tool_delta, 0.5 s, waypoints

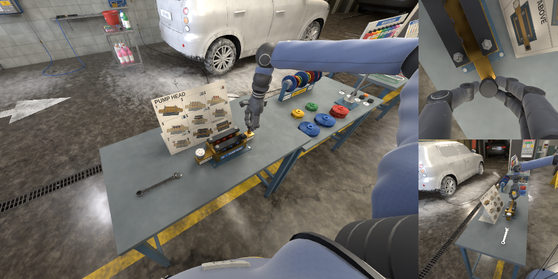R 226 584 664, 0 100 0, -8 0 100, 27, tips 0 -27 176, 15 23 178, -15 24 178. Base. Head -15 46. Camera 695, 0 73 69, 100 0 0

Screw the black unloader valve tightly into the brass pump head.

R501500499500500528505t500497500i500503500m500503500 B500500500
